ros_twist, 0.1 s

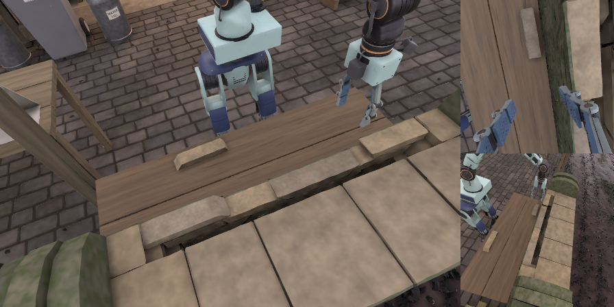R 571 133 367, 2 1 -100, 99 11 2, 78. Base. Camera 950 -309 919, -57 13 -81, 35 93 -10

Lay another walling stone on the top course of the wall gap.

twist: {linear: {x: -0.141, y: -0.166, z: -0.096}, angular: {x: 0.04, y: -0.06, z: 1.03}}
gripper: {position: 0.078}
cmd_vel: {linear: {x: 0.000, y: 0.000}, angular: {z: 0.00}}
